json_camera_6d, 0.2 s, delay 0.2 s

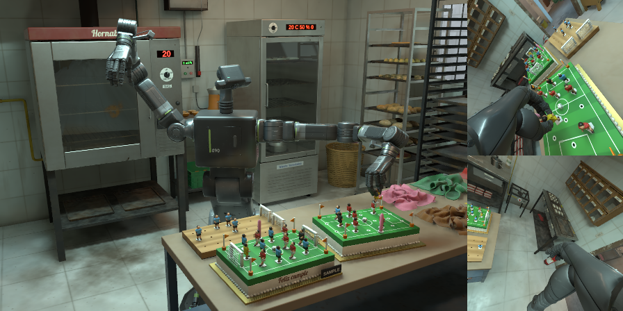R -412 -282 1668, 1 96 27, -12 26 -96, 96, tips 15 -12 123, 21 106 124, 4 106 125, -13 107 122, -28 104 102. L 538 138 1656, 10 99 10, 87 -14 47, 7, tips 15 -35 124, 23 -57 125, 7 -56 126, -11 -42 56, -22 -42 51. Base. Camera 756, -1 -96 -26
{"right": {"position": [-0.412, -0.282, 1.668], "rotation": [0.992, 0.023, -0.121, -0.123, 0.264, -0.957], "gripper": 0.096, "thumb": [0.015, -0.012, 0.123], "index": [0.021, 0.106, 0.124], "middle": [0.004, 0.106, 0.125], "ring": [-0.013, 0.107, 0.122], "little": [-0.028, 0.104, 0.102]}, "left": {"position": [0.538, 0.138, 1.656], "rotation": [-0.480, -0.044, 0.876, 0.872, -0.137, 0.471], "gripper": 0.007, "thumb": [0.015, -0.035, 0.124], "index": [0.023, -0.057, 0.125], "middle": [0.007, -0.056, 0.126], "ring": [-0.011, -0.042, 0.056], "little": [-0.022, -0.042, 0.051]}, "base": [0.000, 0.000, 0.000]}

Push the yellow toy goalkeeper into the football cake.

{"right": {"position": [-0.413, -0.281, 1.668], "rotation": [0.992, 0.022, -0.122, -0.123, 0.266, -0.956], "gripper": 0.096, "thumb": [0.015, -0.012, 0.123], "index": [0.021, 0.106, 0.124], "middle": [0.004, 0.106, 0.125], "ring": [-0.013, 0.107, 0.122], "little": [-0.028, 0.104, 0.102]}, "left": {"position": [0.595, 0.158, 1.665], "rotation": [-0.310, -0.059, 0.949, 0.948, -0.098, 0.304], "gripper": 0.000, "thumb": [0.017, -0.050, 0.118], "index": [0.022, -0.049, 0.122], "middle": [0.006, -0.048, 0.122], "ring": [-0.011, -0.043, 0.056], "little": [-0.022, -0.042, 0.051]}, "base": [0.000, 0.000, 0.000]}
